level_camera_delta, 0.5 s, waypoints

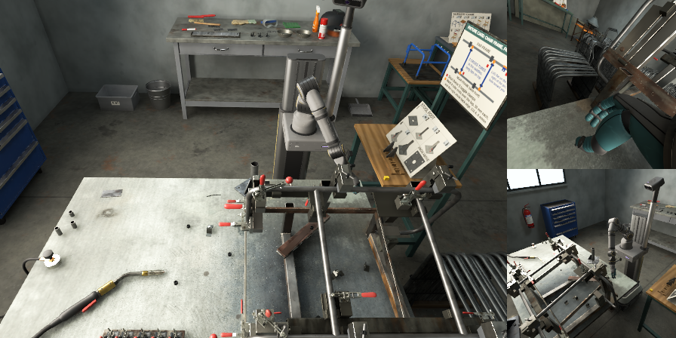R 510 1056 1093, 21 96 17, 52 4 -86, 28, tips 13 18 105, 18 60 105, 4 59 105. Base. Camera 1198, 2 66 76, 100 -3 0

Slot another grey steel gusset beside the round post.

R677498601497524500499t500500500i500500500m500500500 B500500500
